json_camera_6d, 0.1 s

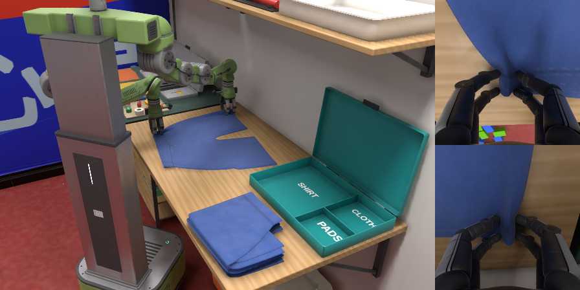R 59 -186 2201, 1 88 48, -37 -44 82, 25, tips 18 -20 146, 18 21 146, -18 21 146, -18 -19 146. L -304 -67 1995, 2 88 48, 37 44 -82, 23, tips 18 20 146, 18 -20 146, -18 -21 147, -18 19 146. Base. Camera 920, -1 -87 -48
{"right": {"position": [0.059, -0.186, 2.201], "rotation": [-0.929, 0.191, -0.319, -0.371, -0.445, 0.815], "gripper": 0.025, "thumb": [0.018, -0.020, 0.146], "index": [0.018, 0.021, 0.146], "middle": [-0.018, 0.021, 0.146], "ring": [-0.018, -0.019, 0.146]}, "left": {"position": [-0.304, -0.067, 1.995], "rotation": [0.928, -0.197, 0.318, 0.373, 0.439, -0.817], "gripper": 0.023, "thumb": [0.018, 0.020, 0.146], "index": [0.018, -0.020, 0.146], "middle": [-0.018, -0.021, 0.147], "ring": [-0.018, 0.019, 0.146]}, "base": [0.000, 0.000, 0.000]}

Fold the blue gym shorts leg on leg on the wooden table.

{"right": {"position": [0.060, -0.182, 2.199], "rotation": [-0.928, 0.189, -0.320, -0.372, -0.444, 0.816], "gripper": 0.016, "thumb": [0.018, -0.016, 0.145], "index": [0.018, 0.012, 0.144], "middle": [-0.018, 0.012, 0.144], "ring": [-0.018, -0.012, 0.145]}, "left": {"position": [-0.304, -0.063, 1.993], "rotation": [0.928, -0.193, 0.319, 0.372, 0.439, -0.818], "gripper": 0.015, "thumb": [0.018, 0.016, 0.145], "index": [0.018, -0.011, 0.143], "middle": [-0.018, -0.011, 0.144], "ring": [-0.018, 0.012, 0.144]}, "base": [0.000, 0.000, 0.000]}
